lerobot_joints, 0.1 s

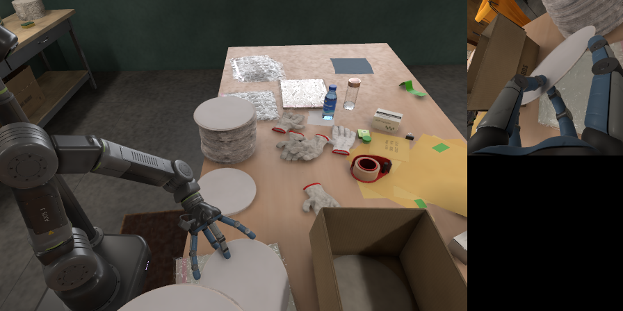R joints -39 2 0 134 110 -68 131, 419 48 196, 58 -65 -50, -34 37 -87, 0, tips 0 -7 145, 90 0 145, 0 5 145, -90 0 145. Camera 510 -374 914, -9 75 -66, 100 7 -5
{"j1.pos": -39.4, "j2.pos": 2.1, "j3.pos": 0.3, "j4.pos": 133.8, "j5.pos": 110.4, "j6.pos": -67.6, "j7.pos": 131.0, "grip.pos": 0, "thumb_x.pos": 0.0, "thumb_y.pos": -6.9, "thumb_z.pos": 145.3, "index_x.pos": 90.0, "index_y.pos": 0.0, "index_z.pos": 144.9, "middle_x.pos": 0.1, "middle_y.pos": 5.4, "middle_z.pos": 144.9, "ring_x.pos": -90.4, "ring_y.pos": 0.0, "ring_z.pos": 145.1}

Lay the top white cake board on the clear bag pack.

{"j1.pos": -39.0, "j2.pos": 2.4, "j3.pos": -0.1, "j4.pos": 134.0, "j5.pos": 110.1, "j6.pos": -67.2, "j7.pos": 131.6, "grip.pos": 0, "thumb_x.pos": 0.0, "thumb_y.pos": 18.0, "thumb_z.pos": 126.4, "index_x.pos": 90.1, "index_y.pos": 0.0, "index_z.pos": 145.3, "middle_x.pos": 0.1, "middle_y.pos": -25.6, "middle_z.pos": 119.9, "ring_x.pos": -90.5, "ring_y.pos": 0.0, "ring_z.pos": 144.5}
